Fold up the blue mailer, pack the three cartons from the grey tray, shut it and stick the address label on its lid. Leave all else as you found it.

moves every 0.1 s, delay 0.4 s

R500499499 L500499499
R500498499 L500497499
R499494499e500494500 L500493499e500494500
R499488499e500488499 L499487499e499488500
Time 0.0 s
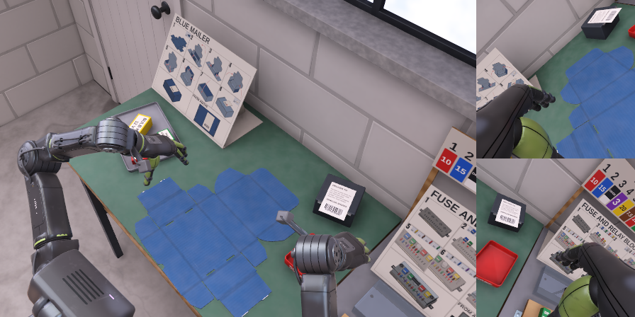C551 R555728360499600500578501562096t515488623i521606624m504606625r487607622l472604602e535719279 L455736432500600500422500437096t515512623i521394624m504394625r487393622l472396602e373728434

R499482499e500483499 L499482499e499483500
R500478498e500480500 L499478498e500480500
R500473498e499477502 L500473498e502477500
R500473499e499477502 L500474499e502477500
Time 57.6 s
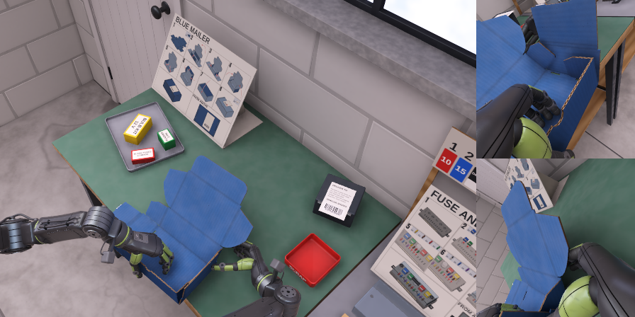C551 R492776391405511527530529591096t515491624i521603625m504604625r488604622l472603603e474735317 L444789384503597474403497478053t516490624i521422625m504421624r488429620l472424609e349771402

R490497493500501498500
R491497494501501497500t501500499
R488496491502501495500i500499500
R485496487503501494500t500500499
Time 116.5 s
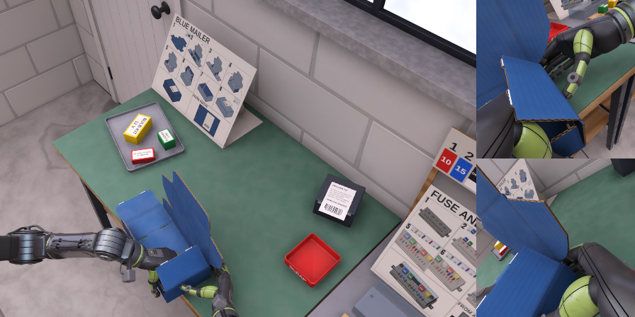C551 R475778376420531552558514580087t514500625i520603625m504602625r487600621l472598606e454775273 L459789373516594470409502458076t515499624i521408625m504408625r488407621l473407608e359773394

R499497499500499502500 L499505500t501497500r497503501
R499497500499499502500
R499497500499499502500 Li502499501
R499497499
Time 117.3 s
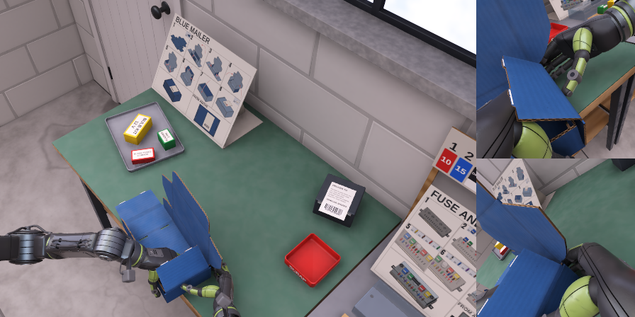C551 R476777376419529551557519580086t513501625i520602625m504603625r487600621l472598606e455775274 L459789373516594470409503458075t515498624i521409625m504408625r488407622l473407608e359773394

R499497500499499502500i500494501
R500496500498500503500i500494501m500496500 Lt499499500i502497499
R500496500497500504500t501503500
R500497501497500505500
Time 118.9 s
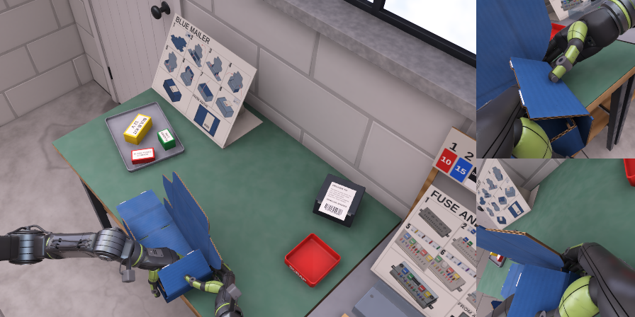C551 R477775377419521555559537572075t517506625i520594626m504598625r487600621l473592608e457773275 L459789373517594471409503458076t515499624i522406625m504408625r487408622l473407608e359773394

Rt495505499i500495500m500496500r500499500l500498501 Li500501500
Rt495507500i500494500m501495500r500499500l500497501
R496502501500500500500t495508500i500494500m501494500 Li500501500r499501501
R497501501499499501500i500494500r500499500l500498501
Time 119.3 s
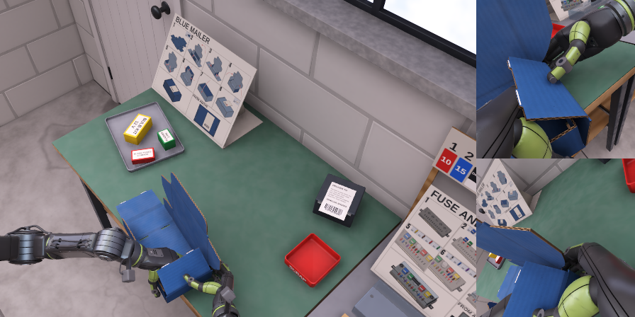C551 R477775377421524556561532572072t521507625i520593625m504596625r487599622l473592608e456774273 L459789373517594470409503458077t515499624i521406625m504408625r487408622l473407608e359773394

R497500502498499502500t495508500r500499500 Li500501500
R498499502498498502500t495509500i500495501m500495501
R498499502498498502500m500495500r500498500l500499500
R498499502499498503500
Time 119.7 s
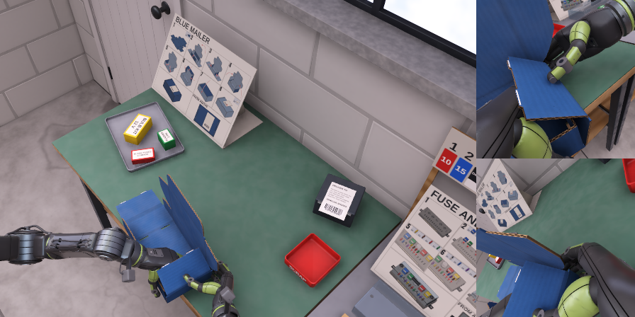C551 R477775377421524556561532572069t521508624i520590625m504594625r487598622l473590609e456774273 L459789373517594470409503458076t515499624i521408625m504408625r487408622l473407608e359773394

R497498502499498503500t497505500
R497498502499498502500l500498501
Rr500498500l500497501 Lr499500500
Rt499504499
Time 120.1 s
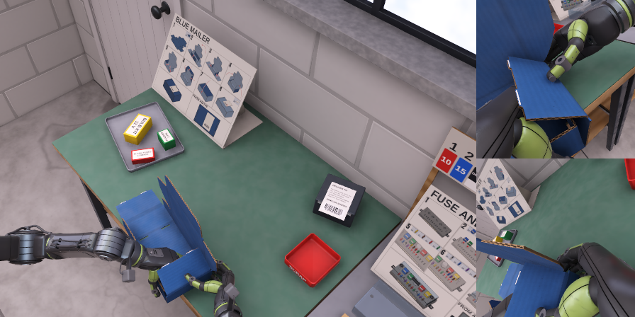C551 R477774377419523554559536572065t518510625i520588626m504593625r487597621l472590609e458773274 L459789373517594470409503458076t515499624i521408625m504408625r487408622l473407608e359773394

R495499500502501499500l501499500 Lt500498500
R494500500503502497500i500497499m500496500l501499500
R494501500503502497500t499503500l501498501
R494502501502502497500t498501500i501498499
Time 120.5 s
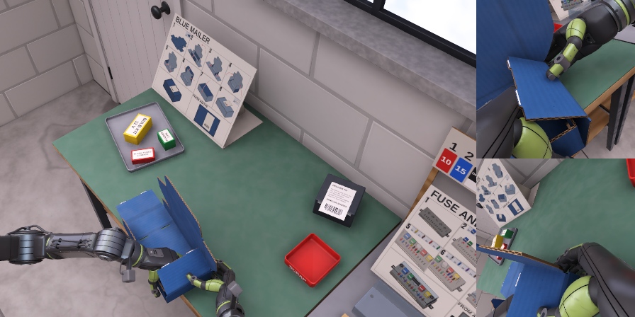C551 R477774378418522552557539573062t516512625i520587626m504592625r487596621l472590609e459772275 L459789373517594471409503458076t515499624i521408625m504408625r487408621l473407608e359773394

R494502501502502497500t497500500m500497500 Lr499500501
R494502500t496499500i500499500l501501500
Rt495498500m500498500r500499500
hold
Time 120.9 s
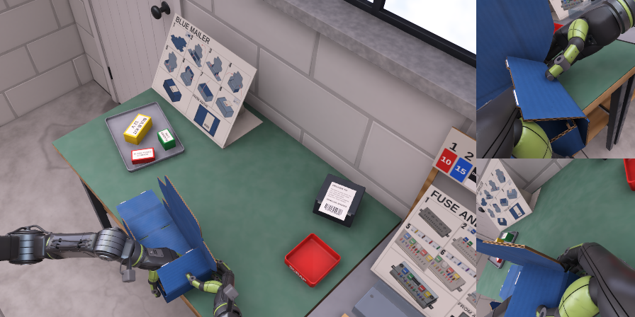C551 R477774377420523556560534572060t519513624i520586625m504591625r487595621l472590609e457773274 L459789373516594470409503458075t515498624i521408625m504408625r487408621l473407608e359773394

Ri500499500
Rt495499500 L498504500t500499501
R495502501501500499500 L497500501
R495503500502500498500 L496496502t500499501
R494504499503500497500 L494495506
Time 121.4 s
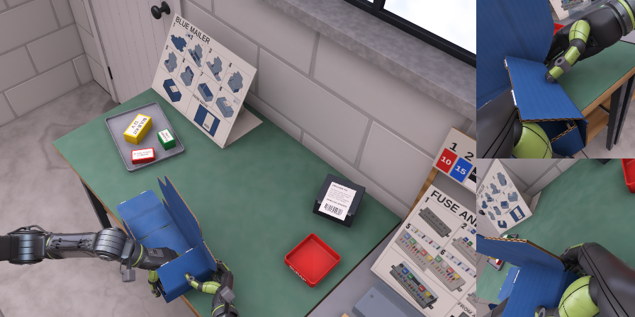C551 R477774377421523557562532572062t520512624i521587625m504591625r487595621l473589609e456774273 L459789373516594470409503458075t515498624i521408625m504408625r487408621l473407608e359773394

R495504499503500497500t496501500 L493495510
R496504499503500498500r500499500 L492497512r501500500
R497504499503501498500 L491498512
R497504499503501498500i500499500 L491498511t499500499
R497504499502500498500r500499500 L491498511
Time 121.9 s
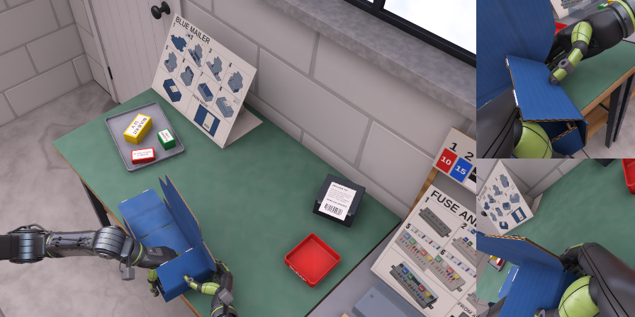C551 R476775377422523558563529572065t519509624i521587625m504591625r487594621l473589609e454775272 L458788374515594470409501458075t515498625i521408625m504408625r487407622l473407608e359773395

R497504499502500498500 L491499512
R497503499502501498500 L491500514
R498503500502501498500t496504500r500499500 L489499515
R498502500 L488498517t500499500
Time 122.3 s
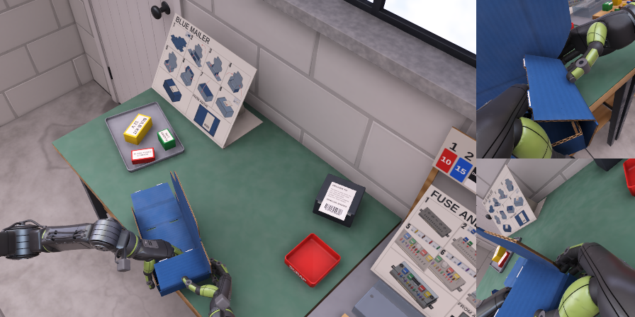C551 R476776377423523560564524573067t519507624i521587625m504590625r488594621l473589609e452776271 L455787379515594469409501458075t515498625i521408625m504408625r487408622l473407608e355772398

Rt497506500i499498500 L488498518
Rm500498500r500499500 L489498517
L492498510
Ri500497501
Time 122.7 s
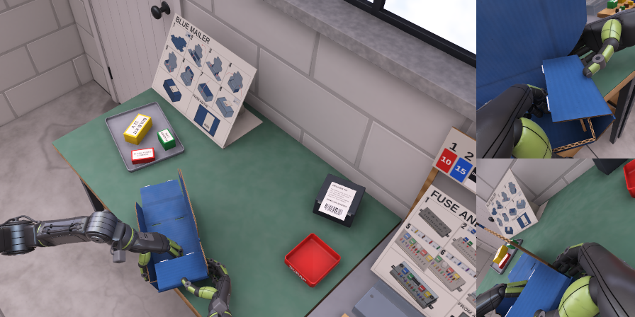C551 R475777377424522562565520573067t519507624i522588625m504590625r488593621l473589609e450777271 L451787385515594469409501458076t515499624i521408625m504408625r487408622l473407608e351771401

Rr500499500 Lt500501500
hold
Rt496507500r500499500
Rt496510500i499495500m500497500r500498500 L499499501501501500500
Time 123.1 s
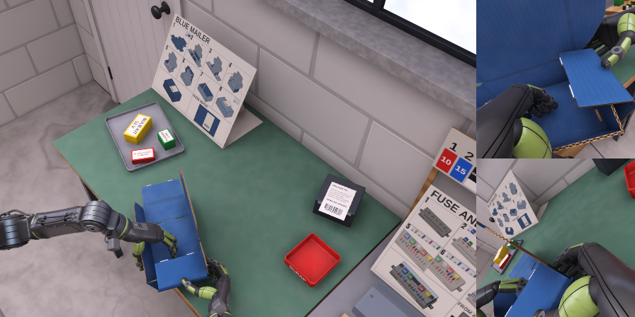C551 R475776377424522562565519573067t519507624i521588625m504590625r488592621l473589609e450777271 L447787391515594469409500458075t515498624i521408625m504408625r487408622l473407608e346770404

L498499504502507500500
L496500507502513500500
Rm500498500r500498500 L495500508502516501500
Rt496507500i500496500 L495499508503517501500
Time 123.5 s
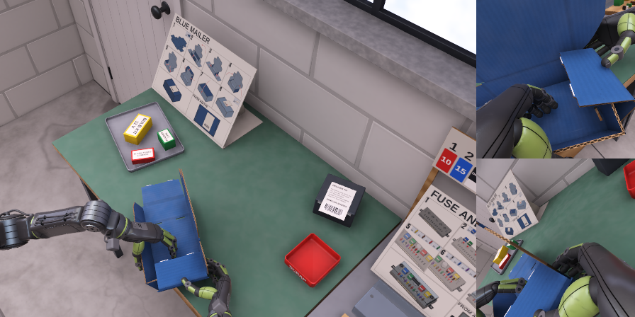C551 R475777377424522562565519573067t519507624i521588626m504590625r488591621l473589609e450777271 L447787391515594469409500458076t515499624i521408625m504408625r487408622l473407608e346770404

Rt496505500i500497500 L495498508503517500500
Rt496504500i500498500m500499500 L495499508503517500500
Rt495503500 L495499507503517500500
Ri500499500 L495499507503516500500
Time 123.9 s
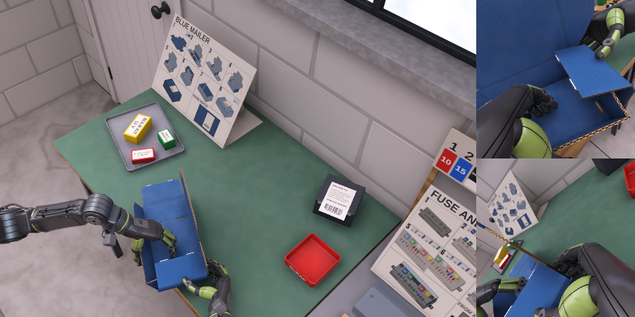C551 R476776377424522562565519573064t520509625i521587625m504589625r488589621l473589609e450777271 L445787394509595469404500473076t515499624i521408625m504408625r487408622l473407608e345767408

Rt495502500 L495499508503516500500
Rt496503499i500498500 L496500508502516500500
Rt496505499i500497500r500499500 L499502506502512500500
Rt496509499i500496500m500498500 L503504504501507500500t500499500
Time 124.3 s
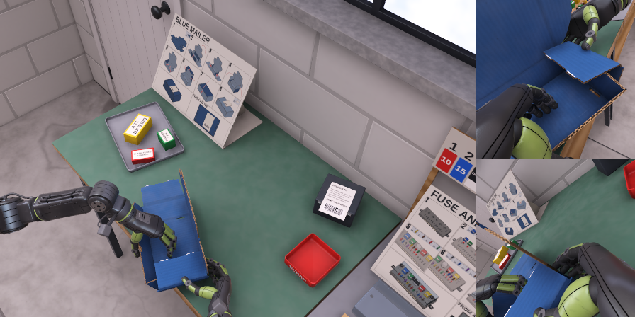C551 R476776377424522562565519573064t520509625i521587625m504589625r488588621l473589609e450777271 L443787398501596472400501499076t515499624i521408625m504408625r487408622l473407608e346762413

Rt496507500 L504506502
Rt496505500i499498500m500499500r500499500 L504508501t500498501
Rt496502500 L502506500
hold
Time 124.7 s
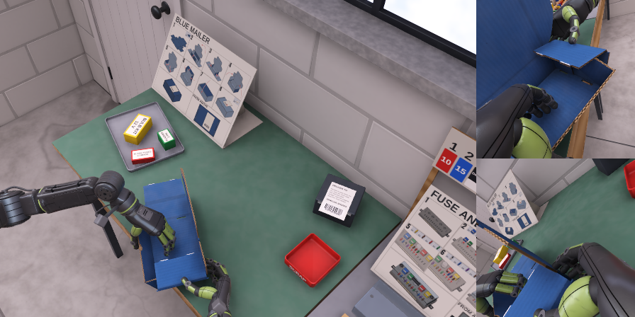C551 R475777377424522562565519573065t519508625i521587625m504589625r488588621l473589609e450777271 L442787401496597475402501519076t515499624i521408625m504408625r487408622l473407608e348759415

Rt496501500i500499500 Lt499495501
hold
Rt496500500 L501504499500500501500t499497501i500505500m500505500r500504500l500503501
Rm499500500 L502503500500500505500t499494501i500503500m500501500r500507500l500505501
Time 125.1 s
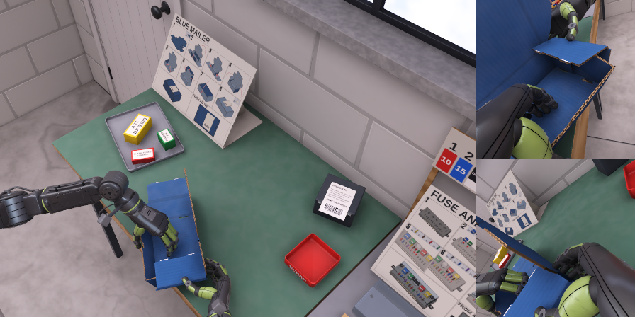C551 R475776377425522562566519573063t519511624i521587625m504589625r488587621l473589609e450777271 L443789402495597476403501523079t516502624i521408625m504408625r487408622l473407608e349759415

L503501499500500509500t499490501i500504500m500502500
L503500499500500510500
L502500499501500511500
Rm501500500 L502500499501500512500t500493500i500504500m500503500r499504500l499499499
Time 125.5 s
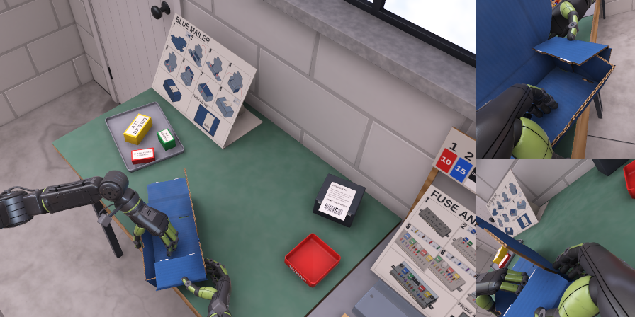C551 R475777377425522562566519573063t519510624i521588625m504589625r488587621l473589609e450777271 L443789402495597477403500523078t516502624i521409625m504409625r487408622l473408608e350759415

L501500499501500512500t500493500i500505500m500503500r499504500l499499499
L501500499501500512500t500491499i500505500m500504500r499505500l499500499
L501499499501500512500t500492499i500505500m500505500r500506500l499500498
L499500500500499509500i500504500m500505500r500508501l499502498
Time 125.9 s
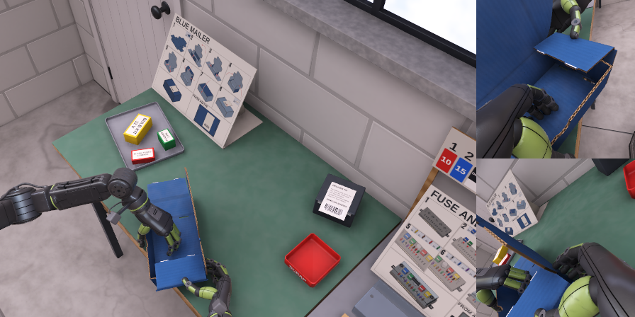C551 R476777377425522562565519573064t518509624i521587625m503589625r488587621l473589609e450777271 L445788402482596478403488523067t515494625i521413625m504411625r488413621l473416611e357755416

L498501500i500504500m500505500r500508501l499504498
Lt499498500m500504500r499506501l500504499
Lt499500500r499504500l500503500
Lt499501500
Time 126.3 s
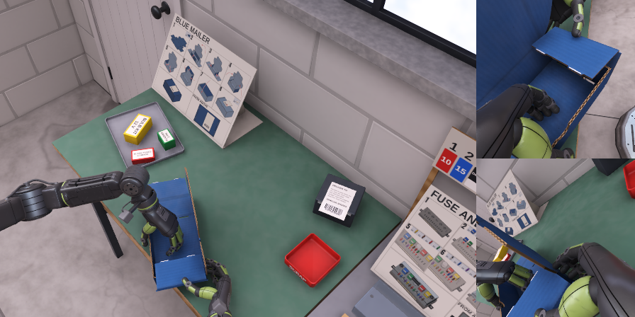C551 R476777377424522562565519573065t518509624i521588625m504589625r488587621l473589609e450777271 L446786402468593480407473523055t516487624i521419625m504415625r488416621l473418611e365751416

R497502500500500498500 L499502500r500501500
R497503500501500497500 L500503500t500501500
R498502501 L501503501i500499500
R500502503 L502503503
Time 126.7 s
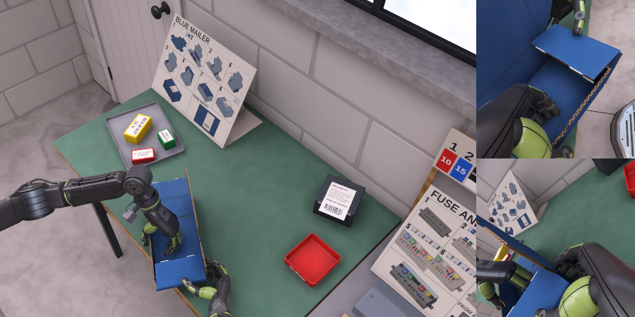C551 R476777377424522562565519573065t518509624i521588625m504589625r488587621l473589609e450777271 L445787402465591479407470523049t516485624i521422625m504420625r487424622l473423609e366751416

R503502505 L503502504
R505501507 L504502505500499501500
R506501508499499499500 L504502504500497501500
R506501507 L503502502500496500500
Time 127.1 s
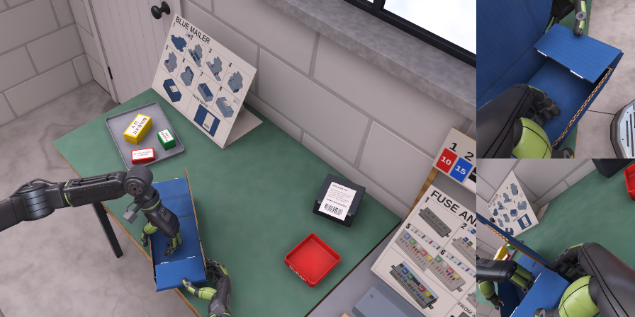C551 R475777377425523562566517573065t519509624i521588625m504589625r488587621l473589609e450777271 L446787402465591479407470523051t516488624i521422625m505422625r488427621l473424609e366751416

R505500506499498499500 L501502498500494500500
R504500505499498499500t496505500 L499502494500492501500
R503500504498498498500t496504500i500499500m500499500 L496502490499491501500m500497501
R502500502498497498500t496501500i500500501m500498500l499501500 L494502487499490501500
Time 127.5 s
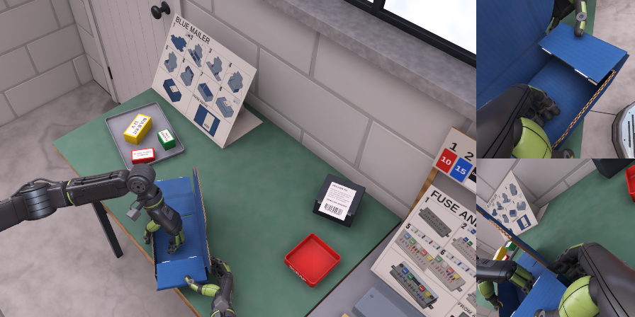C551 R478777379425524561565517574066t519507624i521587625m504589625r488587621l473589609e451777274 L447787403465591479407470521052t516489624i521422625m505422624r488427621l473424609e368750416

R501500501498497498500t495501500i500501500 L493502485499489501500
R500501500498497499500t494502500 L493502486499490501500i500501500m500499501r500500501l500501500
L495502490499494501500t499503500i500494500m500493501r500493501l500489500
Rt493504500i500499500 Lt499506500i500492500m500491501r500484500
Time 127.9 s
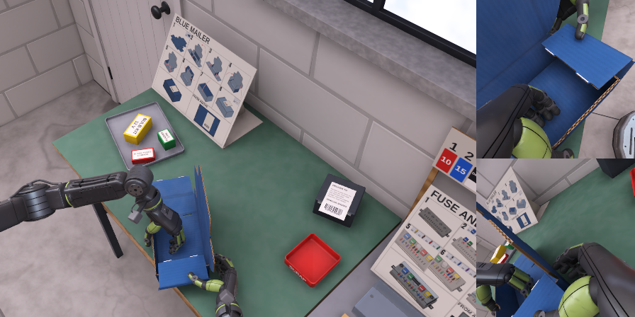C551 R479777381423526558563518575067t519506624i521586625m504589625r488587621l473589609e454775277 L448787402468592475405470511052t515488624i521422625m504422624r488427621l473424609e366752415

R499501500500500499500t493505500 Lm500490501r500481500
Rt492505500 Lm500488501r500482500l501498500
Ri500498500 Lm500489501r500483500l500498500
Rt492506499 Lm500489501r500484500
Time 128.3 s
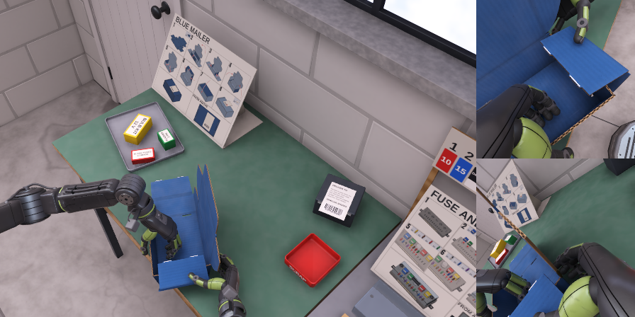C551 R480777382421527555560520577069t518504624i521588625m504588625r488587621l472590609e457773278 L446787397472592471404471499050t516487624i521422625m504422625r488427621l472424609e363754415

R499502500t491503499i501500500m500502500r500503500l500502499 L499503499m499490501r499484500
L499499499m499490501r499485500
Ri501501500 L499495499500500501500t501497500i500501500m499497500r499495501l500502500
Rt491503500l500503499 L499495500502499500500t501492500i500504500m500504500r499503501
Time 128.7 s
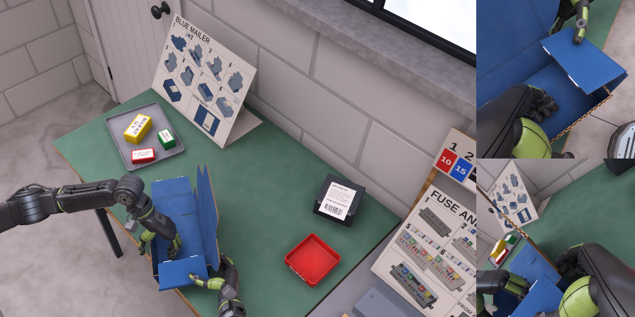C551 R480777381421528555560520577068t517505625i521588625m504587625r488587621l472590609e457773278 L446786397472592471404470498063t515493624i521414625m504416625r488418621l473412610e363754415

Rt490504500 L497496500503498499500t501486499i500507500m500509499r499511501l500504500
Ri499501500 L496496500504497499500t501479498i500511500m501510500r500509500
L496497500504497499500t499500500i500503500m500505500r500504500l500504500
L497497499504497498500t499505501m500501500r500504500
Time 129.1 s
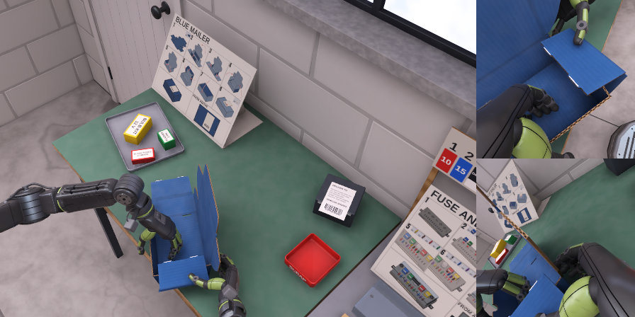C551 R480777382421528555560520577071t517503624i521589625m504589625r488590621l473589609e457773278 L446785397472592471405470498067t515493624i521414625m504408625r488406621l472412609e363754415

Rt490505499 L497498499504497498500t499507501i501500500m500505500r500505500l500504500
L498499499504498499500t500497500i500504500m500501500r500505500l500503500
L498499499504498499500t500497500m500505500r500505500l500504500
L498499498504498499500t500501500i499500500m500501500r500504500l500504500
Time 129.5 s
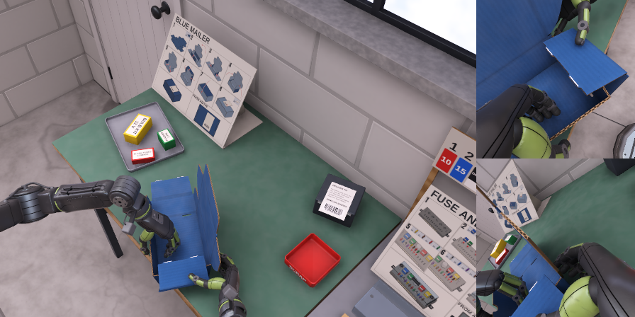C551 R480777382421528554560520577071t516503624i521590625m504589625r488590621l472591608e457773278 L445784397474593475404471494041t516476623i521422625m504418625r487417622l472416610e362754416

L498499498504497498500t501494500i500503500m500503500r500505500l500505500
L498499498504497498500t500498500i500503500m500505500r500504500
L498499498504498499500t500497500i500505500r500505500l500504500
L498499498504498499500t500498500i500504500m500505500l500503500
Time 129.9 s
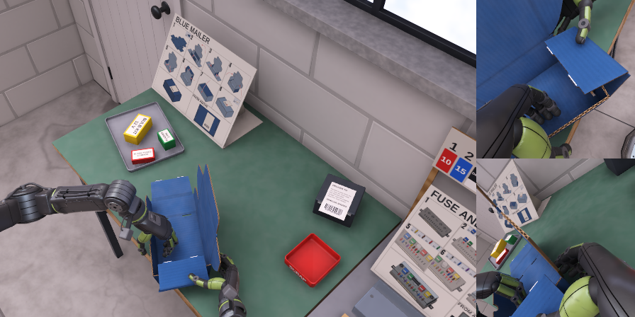C551 R480777382421527554560520577071t516503624i521590625m504589625r488590621l472591608e457773278 L445784397477595481404474488043t515481624i521425625m504421625r487422622l472421609e360754416

Rt489505499 L498498498503498499500t500497500i500505500m500504500r500505500l500504500
L498499499502498499500i500504500m500504500l500504500
L499499499t500497500m500504500
Lt500495499i500502499m500501500
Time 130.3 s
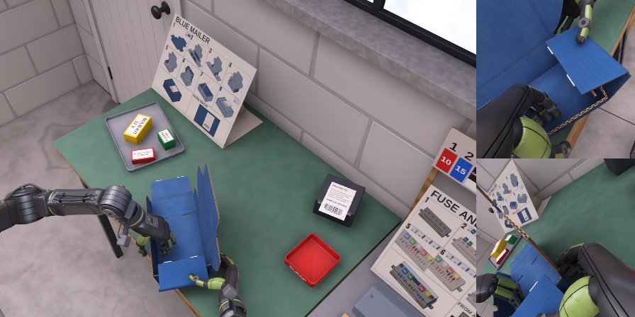C551 R480777382421527554560520577071t516503624i521590625m504589625r488590621l472591608e457773278 L444784396480597485404477483037t515478624i521427625m504425625r487427622l472425609e359755416

Rt489506500 Lt501486497i500507498m500503499r500503500l500503500
Lt500497500i500503500m500504500
Lt500498500i500501500m500501500
Lt501492497i500505499m500504499
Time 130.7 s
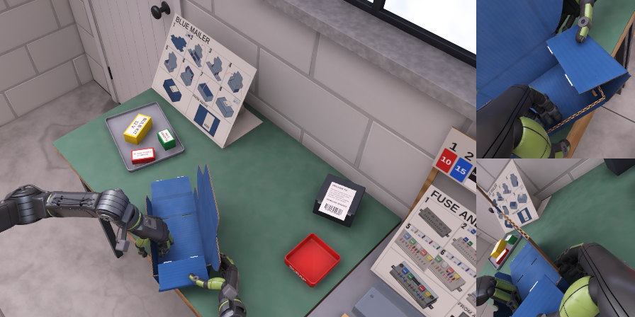C551 R480777382421527554560520577071t515503624i521590625m504589625r488590621l472591608e457773278 L444784396481598489404479479029t515475624i521433625m504431625r488432622l472430610e359755415

Lt500498500i500501500m500501500
Lt501490497i500505499m500503499
Lt499504502i500497501m500499501r500502500l500503500
Rt489506498 Lt500495499i500502500m500502500
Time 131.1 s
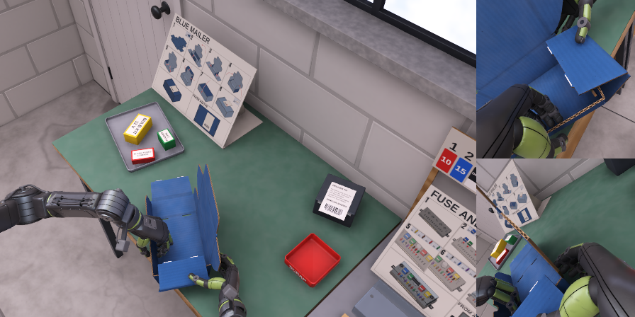C551 R480777382421527554560520577071t515504625i521590625m504589625r488590621l472591608e457773278 L444784396481598488404479479017t516467623i521437624m504434625r488435622l472433610e359755415

Lt499504502i500498501m500499501r500502500
Lt500492498i500505499m500503499
Lt500502501i500500501m500501500r500503500l500502500
Lt501494498i500504499m500503499
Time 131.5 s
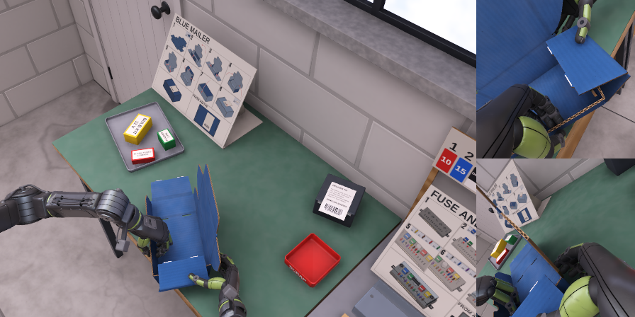C551 R480777381421527554560520577071t515504625i521590625m504589625r488590621l472591608e457773278 L444784396481598488404479479008t516461621i521440624m504436624r488436622l472434610e359755415

Lt500504502i500498501m500499501r500504500l500504500
Lt500493498i500504499m500502500r500501500l500501500
L500499499t502484494i500509497m500504499r500502500l500502500
Lt502479491i500512496m500507498r500499500l501499500
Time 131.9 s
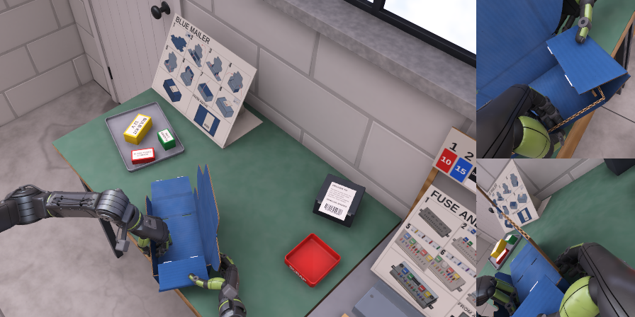C551 R480777382421527554560520577071t515503624i521590625m504589625r488590621l472591608e457773278 L444784396481598488404479479006t516460622i521441624m504438624r488438622l472436610e359755415

L500499500t502483492i500509496m500505498r500503500l501503500
Rt490507500 Lt502483492i499510496
Lt502481492i499511496
Lt503480491m500504499r500504498l500502500
